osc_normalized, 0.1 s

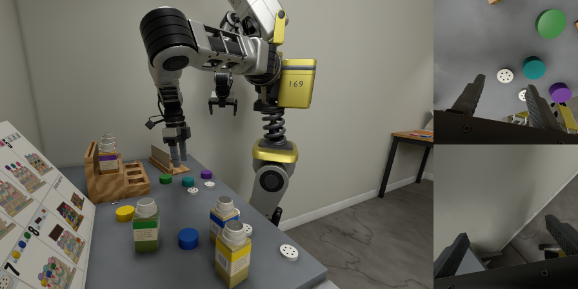R 254 -164 253, 12 -64 -76, -98 -19 0, 110. L 284 254 117, -13 -1 -99, 10 -99 -1, 59. Base. Camera -21 835 344, 28 -93 -25, -95 -30 4

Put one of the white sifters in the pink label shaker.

[0.000, 0.000, 0.000, 0.000, 0.000, 0.000, -1.00, -0.052, -0.008, -0.097, 0.001, -0.003, -0.036, -0.06, 0.000, 0.000, 0.000]
